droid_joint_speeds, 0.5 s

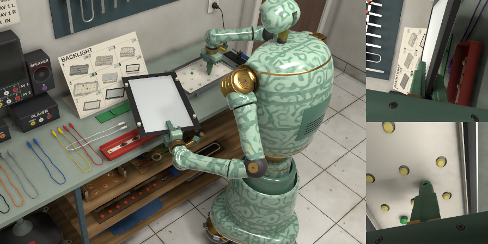R joints 83 19 -84 73 104 -101 -7, 574 -98 46, 0 0 -100, -100 -5 0, 0. L joints -38 11 40 117 152 -61 2, 308 393 112, 93 -38 1, 2 1 -100, 7. Torso joints 235. Base. Camera -691 1236 1314, 54 -50 -67, -64 -77 6

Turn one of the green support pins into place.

[-0.04, -0.01, 0.00, -0.04, -0.05, 0.04, -0.04, 1.00, 0.00, 0.00, 0.00, 0.01, 0.00, 0.01, 0.00, 1.00, -0.002, 0.000, 0.001, 0.001]
